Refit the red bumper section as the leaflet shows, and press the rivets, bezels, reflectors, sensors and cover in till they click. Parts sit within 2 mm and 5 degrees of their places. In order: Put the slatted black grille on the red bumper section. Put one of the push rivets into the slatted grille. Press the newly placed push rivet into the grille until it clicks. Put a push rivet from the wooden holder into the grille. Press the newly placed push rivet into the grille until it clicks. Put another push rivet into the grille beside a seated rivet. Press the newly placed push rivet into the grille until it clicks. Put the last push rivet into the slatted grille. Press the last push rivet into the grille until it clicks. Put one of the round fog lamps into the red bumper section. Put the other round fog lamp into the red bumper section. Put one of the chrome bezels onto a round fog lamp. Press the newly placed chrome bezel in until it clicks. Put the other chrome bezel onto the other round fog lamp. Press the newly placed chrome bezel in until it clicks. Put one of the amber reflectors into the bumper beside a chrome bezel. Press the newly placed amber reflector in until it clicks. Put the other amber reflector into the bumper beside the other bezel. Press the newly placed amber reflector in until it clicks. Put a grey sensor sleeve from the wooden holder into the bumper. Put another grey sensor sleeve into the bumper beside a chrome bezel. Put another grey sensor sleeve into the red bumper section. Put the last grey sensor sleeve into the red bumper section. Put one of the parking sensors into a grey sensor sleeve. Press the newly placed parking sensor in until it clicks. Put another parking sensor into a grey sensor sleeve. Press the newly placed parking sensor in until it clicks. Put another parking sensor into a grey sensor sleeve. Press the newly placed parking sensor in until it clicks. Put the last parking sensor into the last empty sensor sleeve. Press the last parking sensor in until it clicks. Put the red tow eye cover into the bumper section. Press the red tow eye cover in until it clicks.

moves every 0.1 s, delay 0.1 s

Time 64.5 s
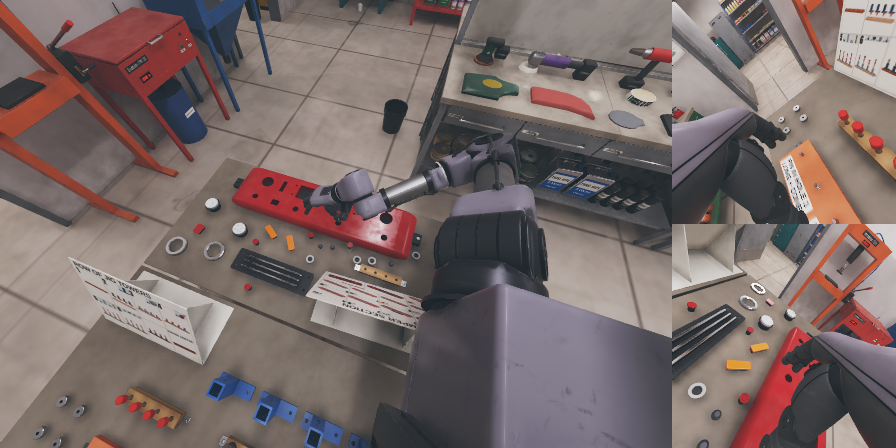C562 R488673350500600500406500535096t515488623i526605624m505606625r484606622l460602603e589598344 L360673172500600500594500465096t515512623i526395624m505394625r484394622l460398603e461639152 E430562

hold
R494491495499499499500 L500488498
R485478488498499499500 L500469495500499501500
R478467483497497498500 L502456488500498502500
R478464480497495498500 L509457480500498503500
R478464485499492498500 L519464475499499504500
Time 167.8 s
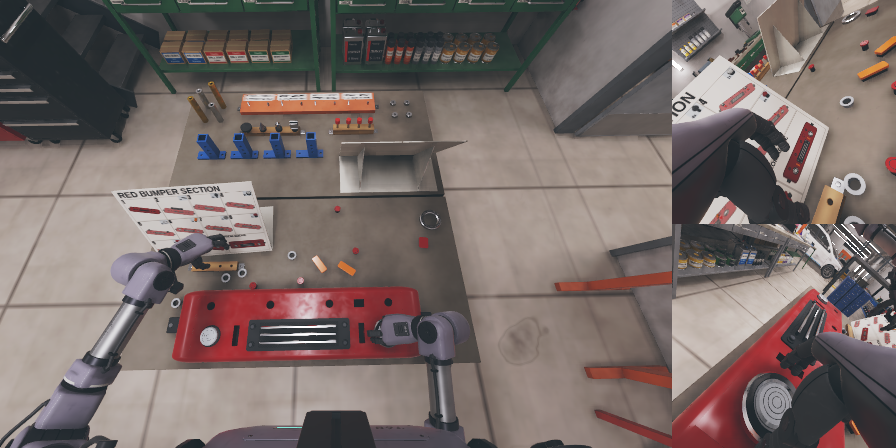C569 R543699234498600499401498489085t515497625i525597626m505598625r489540563l473538557e556642162 L404684292502600502443503418064t515492624i524414625m505414626r489460566l473463559e381623193 E500569

R500499501t500510500i499490500m500489500l500500501
Rt500509500i499490500m500489500
Rt500504500i499492500m500495500
Rt500503500i500497500m500495500
Rt499500500i500501500m500499500
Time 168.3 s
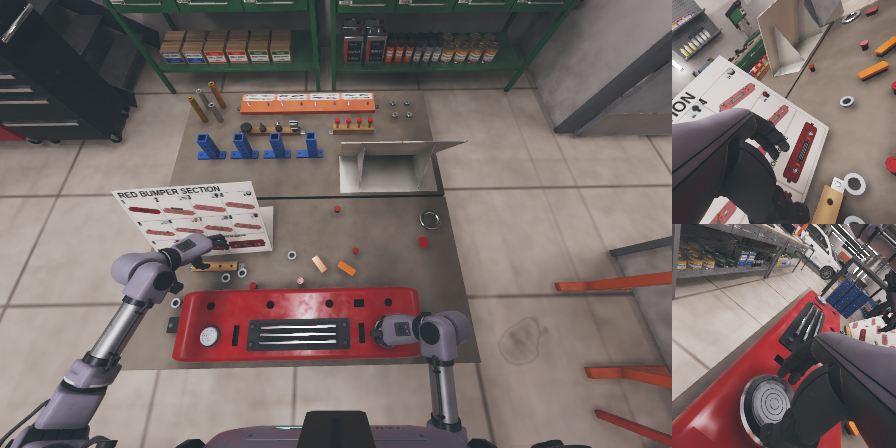C569 R543698234497600499401497489057t515511625i524582626m505583625r489540566l473538560e557642162 L404684292502600502443503418064t515492624i524414625m505414626r489460566l473463559e381623193 E500569

Rt500505500i500499500m500496500r500500499l500500499
R500503500t500500499i500499500m500499500r500499500l500499500
R500506500t500501500m500499500
R500509500i500499500r500500501
R500511500
R500510499
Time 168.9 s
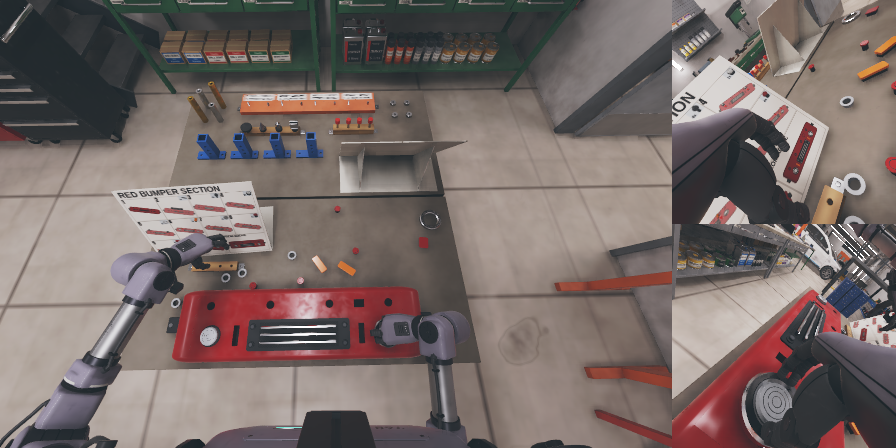C569 R543700234497600499401497489053t515513624i524581626m505580625r489540566l473537559e557642162 L404684292502600502443503418064t515492624i524414625m505414625r489460566l473463559e381623193 E500569

hold
hold
R500496501i500499499
R502484505500501501500t499497500i500501499m500502500
R511482521501506501500t499493500i500505500m500506500
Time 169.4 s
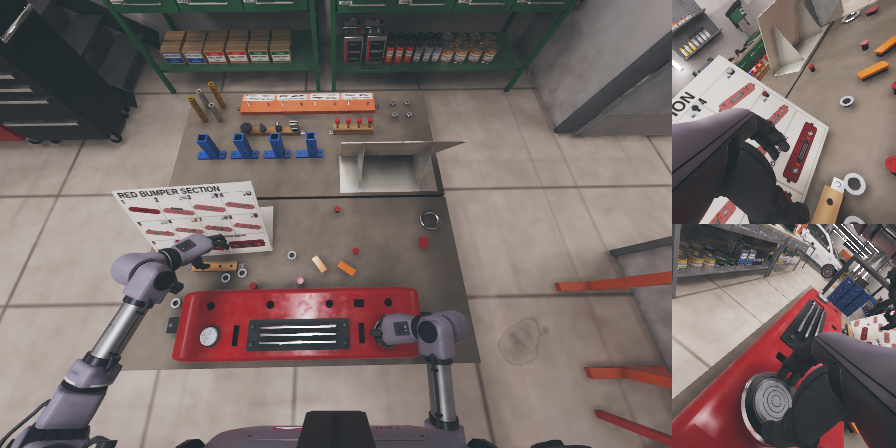C569 R543699234498600499401498489052t515513624i524580625m505580625r489540566l473537560e557643163 L404684292502600502443503418064t515492624i524414625m505414626r489460566l473463559e381623193 E500569

R520488536500511501500t500491500i501509501m500509500
R525495547500514501500t500490500i501510500m500510500
R524498548500514501500t500490500i501510500m500510500
R524500547500514501500t500489500i501510500m500510500
R526500549501514500500t500489500m500511500
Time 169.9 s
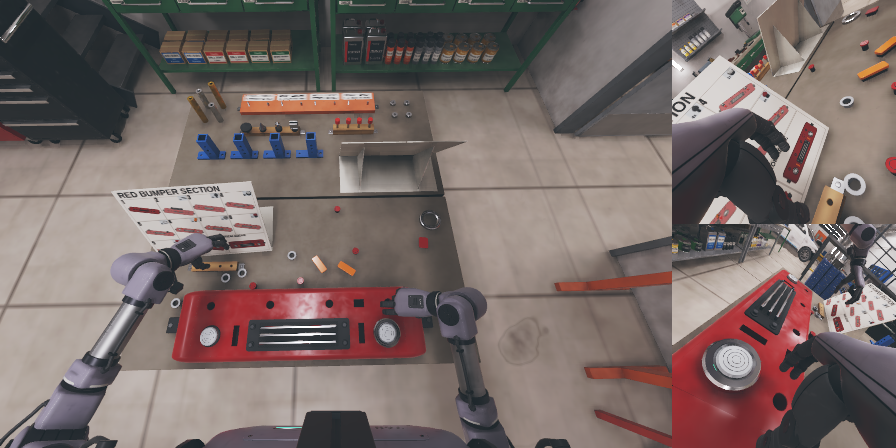C569 R553694254497600499400497509080t515499624i525595626m505594626r489540566l473537560e578645174 L404684292502600502443503418064t515492624i524414625m505414626r489460566l473463559e381623193 E500569

R526500549501514500500i501507499
R525500549501514500500
R525500548501514500500i500503500
R525500548501514500500
R525500549501515500500
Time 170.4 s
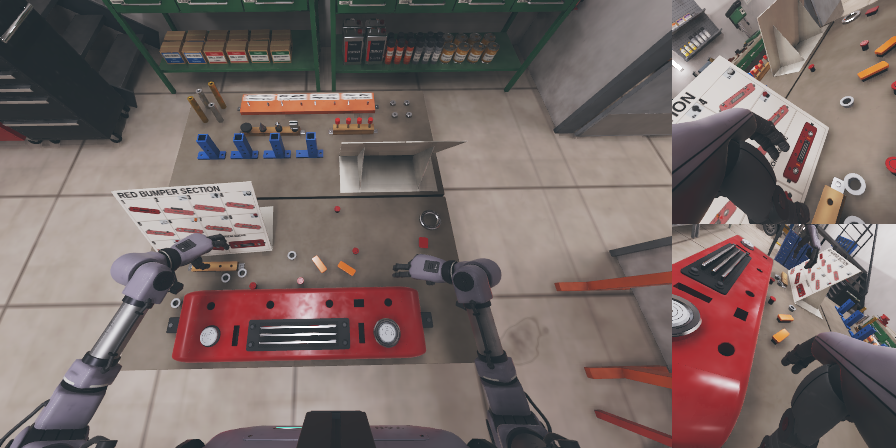C569 R566694279497600500406497533096t515491624i526604625m505604626r489540566l473537560e592645191 L404684292502600502443503418064t515492624i524414625m505414625r489460566l473463559e381623193 E500569

R525500549500515499500
R525500548500514499500
R525500548501514499500
R525500548501514499500
R524501547501514500500
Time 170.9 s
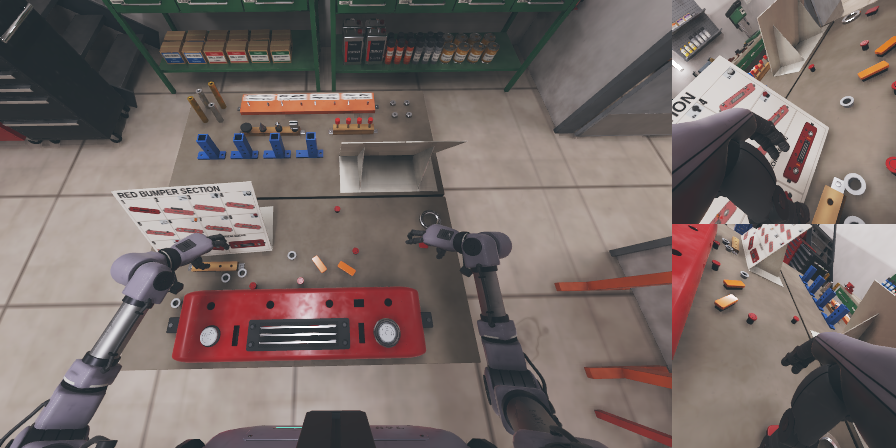C569 R579694304497600501417497556096t515491624i526603625m505604626r489540566l473537560e595645210 L404684292502600502443503418064t515492624i524414625m505414626r489460566l473463559e381623193 E500569

R524501548501514500500
R524500548500514499500
R524500547500513499500
R523500545501513499500
R519501536501511499500
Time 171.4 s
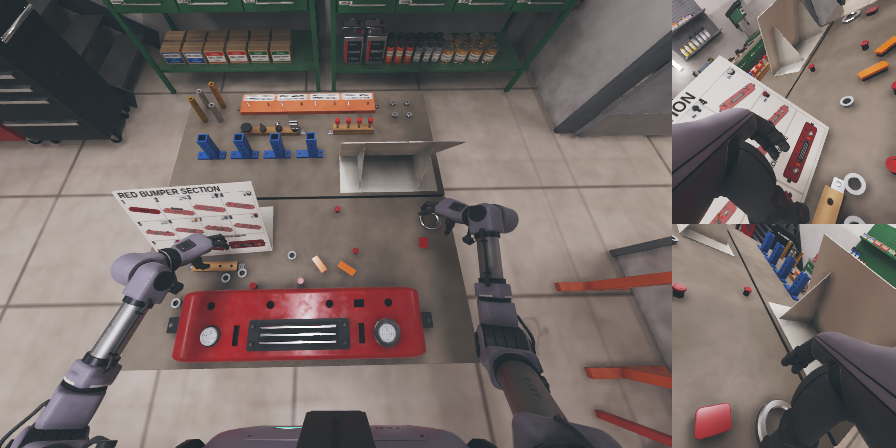C569 R592694328497600501433497574096t515491624i526603625m505604626r489540566l473537560e592642231 L404684292502600502443503418064t515492624i524414625m505414626r489460566l473463559e381623193 E500569

R512501526500508499500
R506501514
R502500505
hold
hold
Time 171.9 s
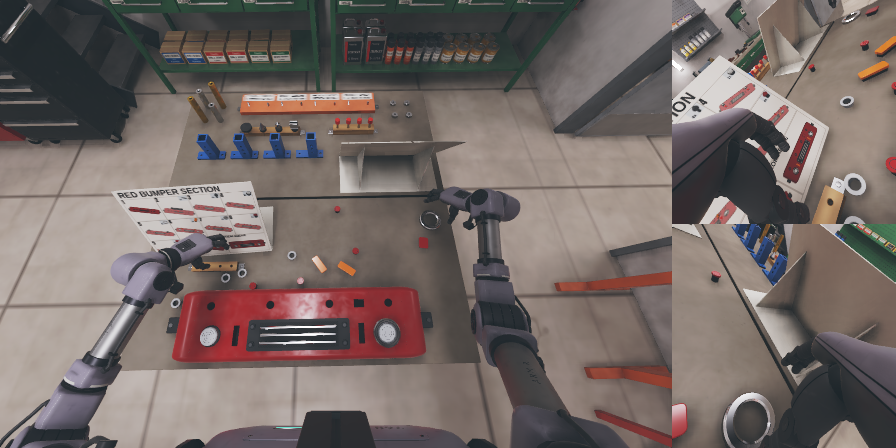C569 R597694338498600501441498580096t515491624i526603625m505604626r489540566l473537560e590638243 L404684292502600502443503418064t515492624i524414625m505414626r489460566l473463559e381623193 E500569

R500512500501500499500
R501525501
R501536500
R500538501
R500534500
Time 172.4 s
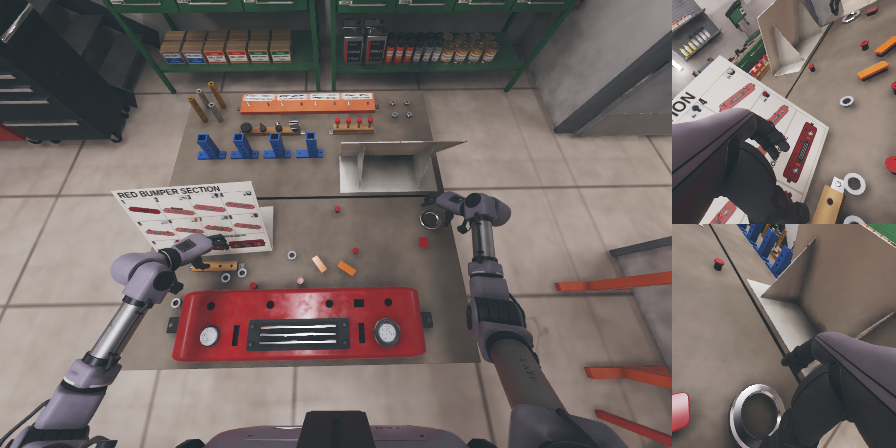C569 R597705338498600502441497580096t515491624i526603625m505604626r489540566l473537560e588638245 L404684292502600502443503418064t515492624i524414625m505414626r489460566l473463559e381623193 E500569

R500528500
R500519500
R501513500
R501507500
hold
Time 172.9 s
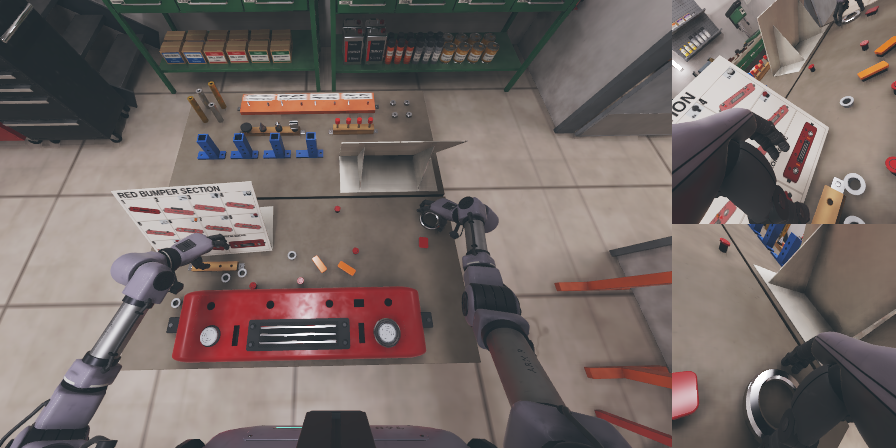C569 R597716338498600502441497580096t515491624i526603625m505604626r489540566l473537560e585634252 L404684292502600502443503418064t515492624i524414625m505414626r489460566l473463559e381623193 E500569

hold
Rt500505501i500498500m500499500
Rt500508501i500495500m500495500
Rt500511501i499492500m500492500
Rt500512501i499491500m500490500
R499500500t500506500i500495500m500490500
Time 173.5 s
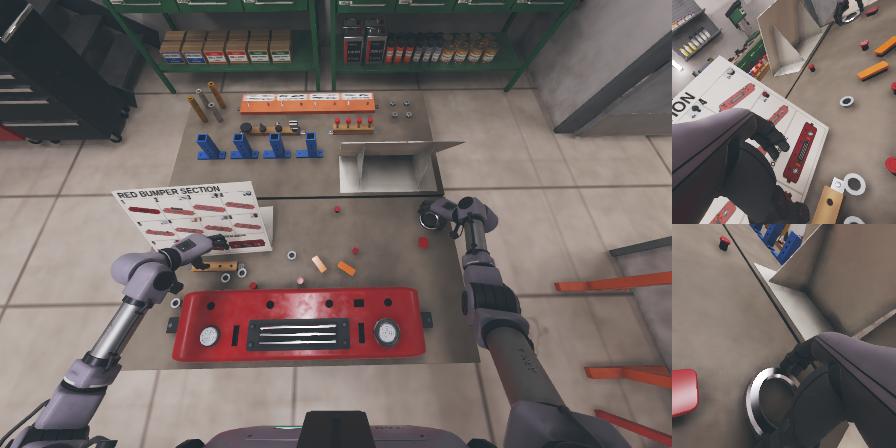C569 R597716338499600502441498580085t515496624i525596625m505597625r489540566l473537560e585634252 L404684292502600502443503418064t515492624i524414625m505414626r489460566l473463559e381623193 E500569

R499495500t500501500i500501500m500495500
R499487500t501504501i500498500m500499500r500500499
R500477500t501510502i500496501m500498500r500500497l500501498
R500470500l500500497
R500465500t500509501m500497500r500500497
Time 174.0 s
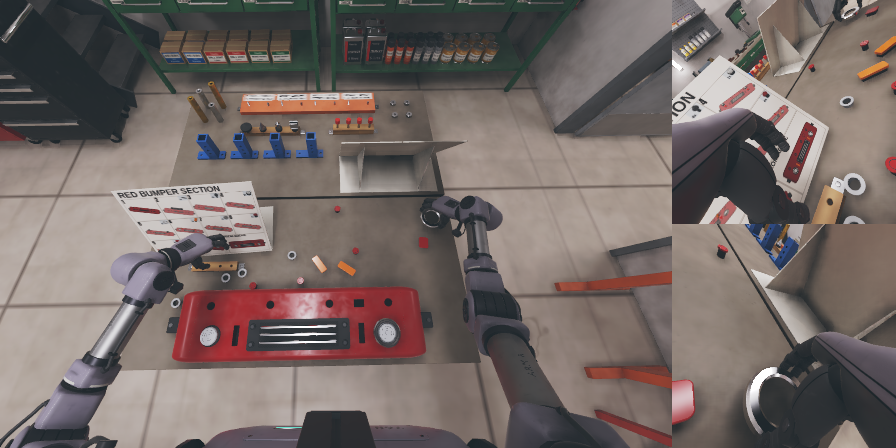C569 R597710338499600502441497580081t515499625i525594626m505594625r489540564l473538558e586636249 L404684292502600502443503418064t515492624i524414625m505414626r489460566l473463559e381623193 E500569

R500464500i500495500m500496500r500500497l500500498
R500470500t500507500r500500497l500500498
R500478500r500500497l500500498
R500489500
Rt500508501r500501498l500501498
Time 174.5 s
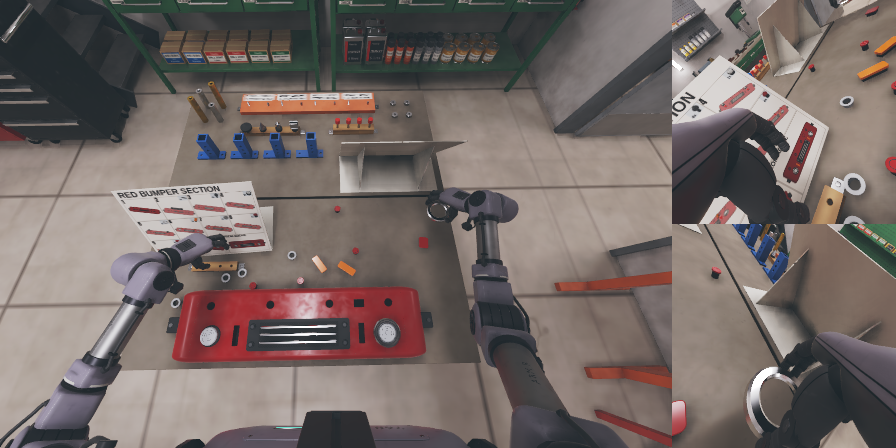C569 R597695338499600502441497580080t515499624i525593625m505594625r489540560l473537555e590638243 L404684292502600502443503418064t515492624i524414625m505414625r489460566l473463559e381623193 E500569

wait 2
Rr500501499l500501499
hold
R496499494
R490499483
R484501469
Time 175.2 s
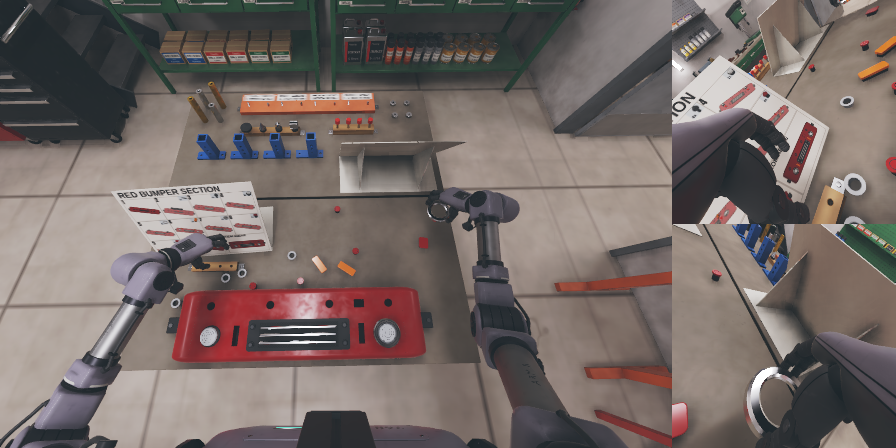C569 R596694336499600502441497580080t514499624i525593625m505594625r488542558l473539552e590639242 L404684293502600502443503418064t515492624i524414625m505414625r489460566l473463559e381623193 E500569

R479502459500499500500
R476501455
R475500454500499501500
R475500455500499501500
R475501454
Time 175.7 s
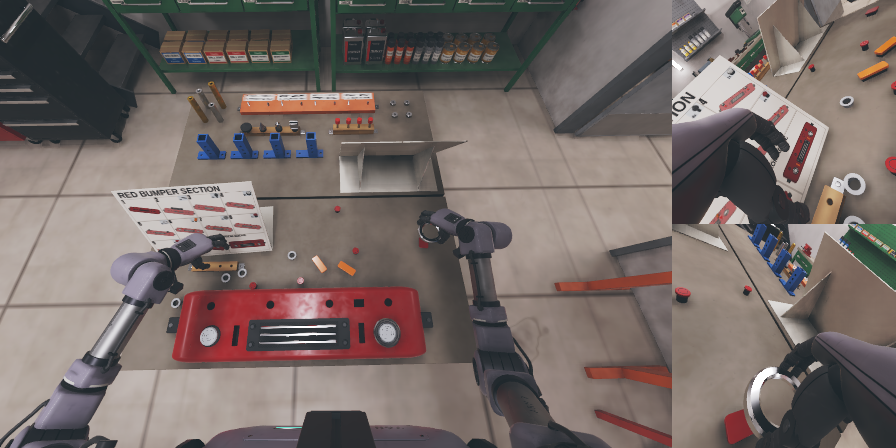C569 R585694315499600503440497580080t514499624i525593625m505594625r488542558l473539552e591646218 L404684292502600502443503418064t515492624i524414625m505414626r489460566l473463559e381623193 E500569

R475501454499499501500
R475501454499498501500
R475500454
R474500454t502508501l500501500
R474500453500499500500
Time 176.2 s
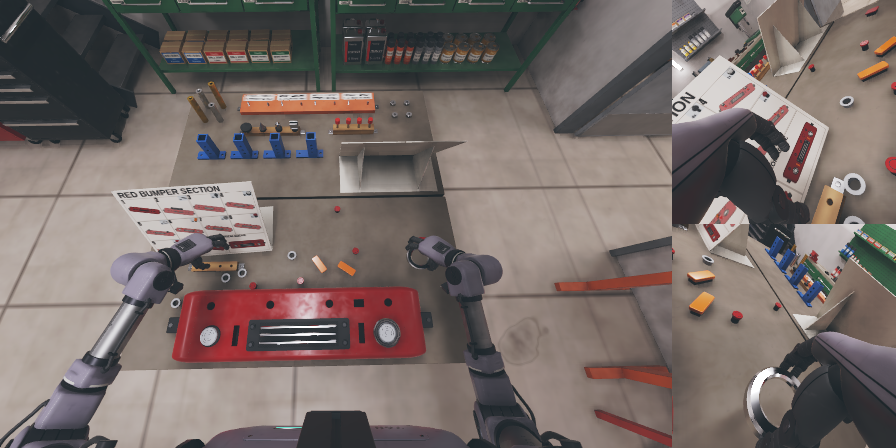C569 R572694291499600503438497579080t514499624i525593625m505594625r488542558l473539552e587648194 L404684292502600502443503418064t515492624i524414625m505414626r489460566l473463559e381623193 E500569

R475501454
R475501454499498500500
R475501454
R475500454
R476500455500499501500
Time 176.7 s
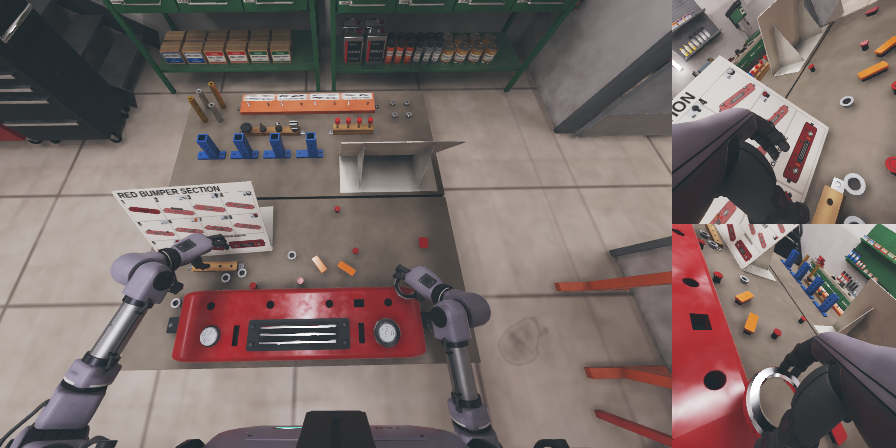C569 R559695267499600502437497577080t516499624i525593625m505594625r488542558l472540552e573645171 L404684292502600502443503418064t515492624i524414625m505414626r489460566l473463559e381623193 E500569

R479500461t499508501
R484501470
R489501481
R495500492
R499500498499499500500
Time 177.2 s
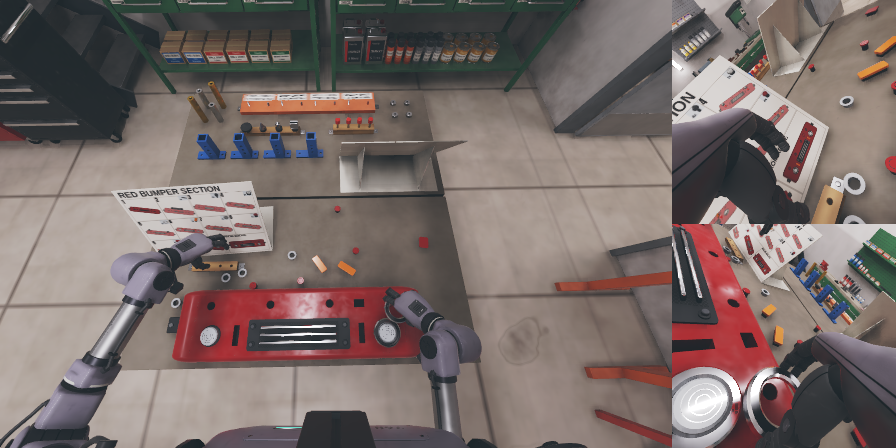C569 R550695252498600503436497577080t514499624i525593625m505594625r488542558l472540552e556638155 L404684292502600502443503418064t515492624i524414625m505414625r489460566l473463559e381623193 E500569

hold
hold
B499502500
B498507500
B498514500
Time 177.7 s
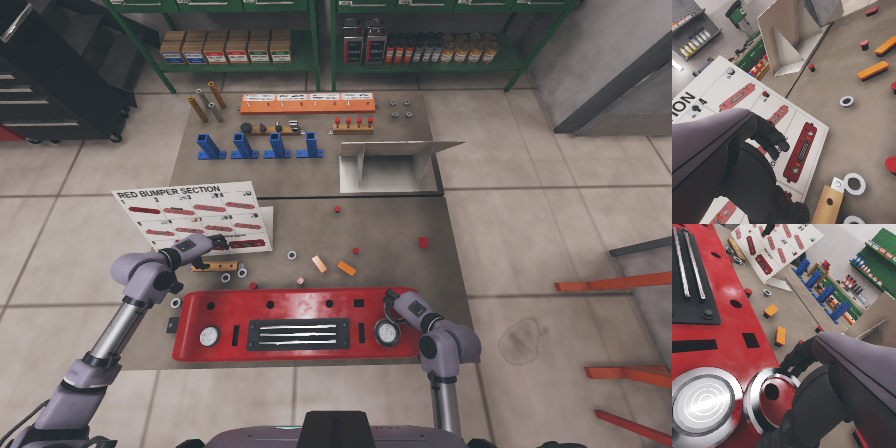C569 R550695251498600502436497576080t514499624i525593625m505594625r488542558l472540552e556638155 L404684292502600502443503418064t515492624i524414625m505414626r489460566l473463559e381623193 E500569

B497522500
B496531500
R499500500 B494538499
Rt502508501 B494544499
B493550499
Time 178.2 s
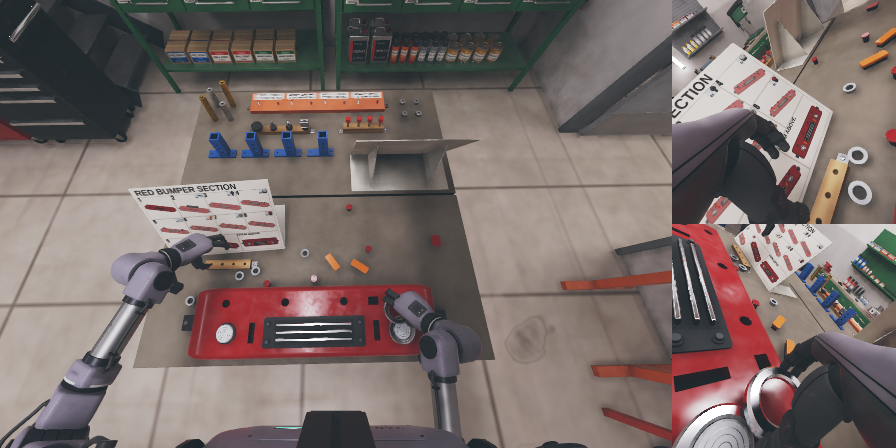C569 R546696253498600502436497577080t514499624i525593625m505594625r488542558l472540552e554639157 L400686294502600502443503418064t515492624i524414625m505414626r489460566l473463559e379625195 E500569

B492556500
B491561500
B490566499
B490570499
B489572499
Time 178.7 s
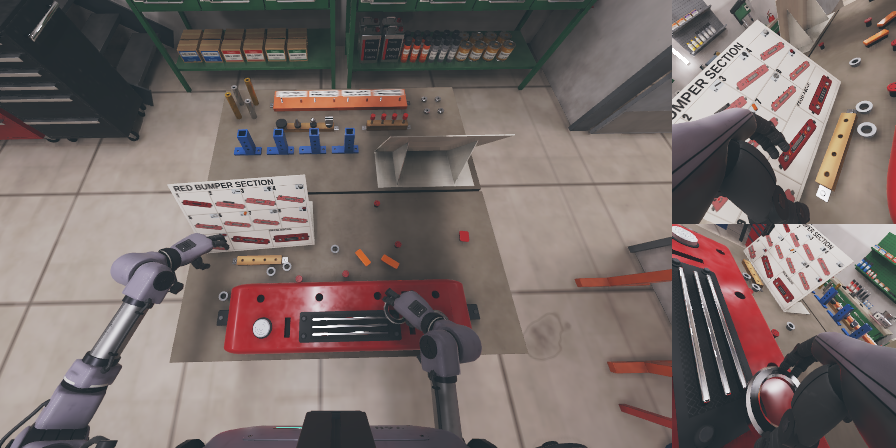C569 R543698252498600502437497577080t515498624i525593625m505594625r488542558l472540552e551641156 L397687295502600502442503419064t515492624i524414625m505414625r489460566l473463559e376626196 E500569

Rt499508501 B489574499
B489574499
B489574499
B489575500
B490573500
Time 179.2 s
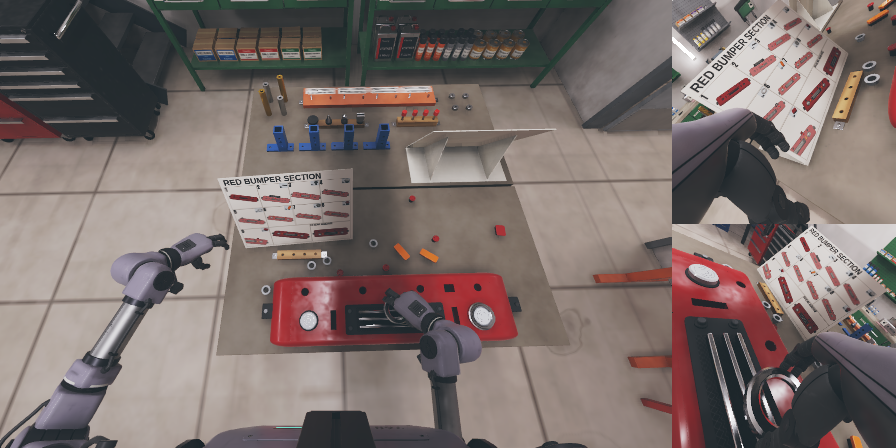C569 R548696252498600502436497576080t514498625i525593625m505594625r488542558l472540552e558639156 L401686293502600502443503418064t515492624i524414625m505414626r489460566l473463559e382624194 E500569

B490570499
B490567499
B491564499
B492560499
B492555499
